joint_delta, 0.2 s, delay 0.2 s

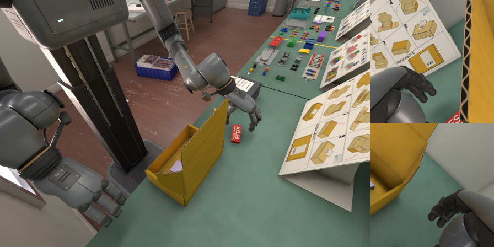R joints -24 13 -4 134 14 -73 -4, 409 -277 953, 0 0 -100, 99 17 0, 63, tips 17 7 124, 27 86 125, 6 86 125, -16 86 121. L joints 5 22 -35 100 -12 -68 59, 541 169 879, 4 0 -100, -96 -27 -4, 68, tips 17 -4 123, 27 -89 125, 6 -89 125, -16 -89 121. Torso joints 787. Base. Camera 664 -266 1347, -45 51 -73, 80 60 -6

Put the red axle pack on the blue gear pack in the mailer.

R501501503497504501499500t500499500i500500500m500500500r500500500 L457530503444505649521488t500493500i500506500m500505500r500506500 B500500500
